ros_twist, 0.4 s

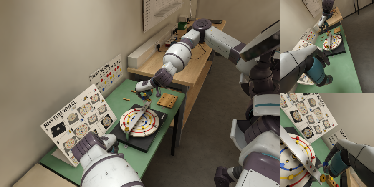R 697 -105 182, 16 -32 -93, 98 17 11, 5, tips 21 40 153, 24 73 155, 9 56 78. L 605 389 214, 1 0 -100, -40 92 -1, 40, tips 22 -28 153, 34 -88 155, 9 -89 154. Base. Camera 246 748 923, 39 -70 -60, -89 -46 -4

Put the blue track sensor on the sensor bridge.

right_twist: {linear: {x: -0.037, y: 0.108, z: -0.010}, angular: {x: -0.02, y: -0.01, z: 0.00}}
right_gripper: {position: 0.000}
right_thumb: {thumb_x: 0.003, thumb_y: -0.002, thumb_z: 0.002}
right_index: {index_x: 0.000, index_y: 0.000, index_z: 0.000}
right_middle: {middle_x: 0.000, middle_y: 0.000, middle_z: 0.000}
left_twist: {linear: {x: 0.000, y: 0.000, z: 0.000}, angular: {x: 0.00, y: 0.00, z: 0.00}}
left_gripper: {position: 0.041}
left_thumb: {thumb_x: 0.000, thumb_y: 0.000, thumb_z: 0.000}
left_index: {index_x: 0.000, index_y: 0.000, index_z: 0.000}
left_middle: {middle_x: 0.000, middle_y: 0.000, middle_z: 0.000}
cmd_vel: {linear: {x: 0.000, y: 0.000}, angular: {z: 0.000}}
